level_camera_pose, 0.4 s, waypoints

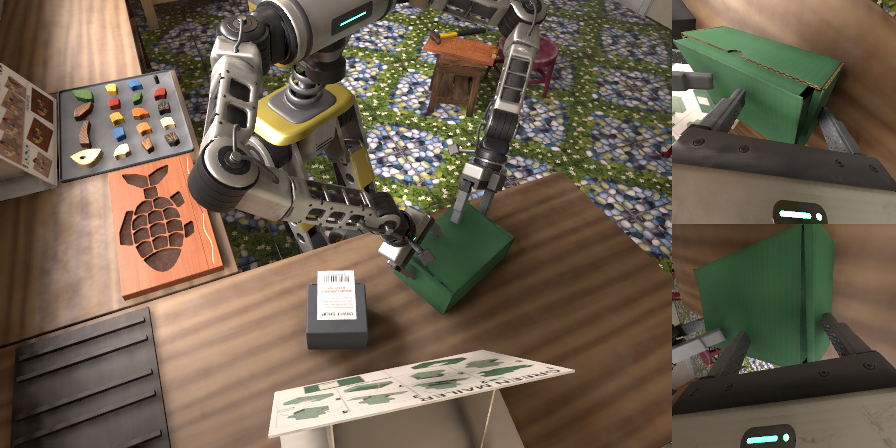R 191 777 568, 52 83 18, -55 49 -67, 96. L 307 778 675, -23 83 -50, 72 49 49, 96. Base. Camera 867, 0 77 64, 100 0 0
R548694392552583518445549433096 L577695419477583450572549549096 B500500500

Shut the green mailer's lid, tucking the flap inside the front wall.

R546695392556581517448551431095 L577696420477581446573551545095
